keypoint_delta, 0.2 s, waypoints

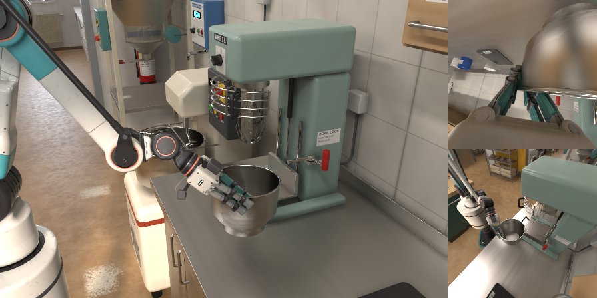R 42 570 891, 78 62 -10, 14 -2 99, 13. Camera 769, -1 42 91, 100 1 0

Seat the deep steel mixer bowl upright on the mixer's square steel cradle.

R498486560499496494498498468
